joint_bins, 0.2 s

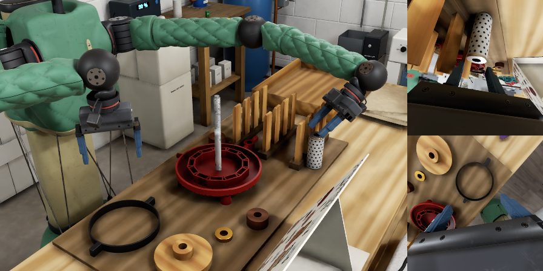R joints 107 55 -92 102 -78 99 -96, 767 -325 1095, 0 0 -100, -59 -81 0, 110. L joints 96 28 -102 44 146 -99 78, 988 231 1005, -37 -64 -67, 86 -50 0, 49. Torso joints 571. Camera 1528 -812 1629, -60 63 -49, 73 68 -3

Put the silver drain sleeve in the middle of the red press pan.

128 128 128 128 128 128 128 255 126 128 128 127 127 128 127 114 128
